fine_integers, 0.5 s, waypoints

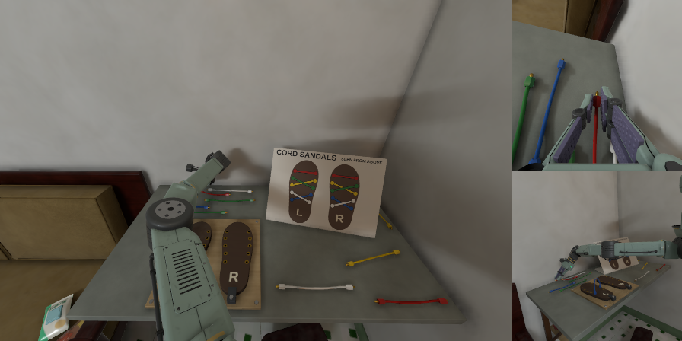R 932 354 57, 22 65 -72, 95 0 30, 12. Base. Camera 245 6 609, 84 6 -54, 7 -100 0
93194,35417,5694,-17804,-19964,-9899,1185,0,0,0

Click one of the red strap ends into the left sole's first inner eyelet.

92624,29346,16165,-21873,-13760,-7119,0,-19,-2,0
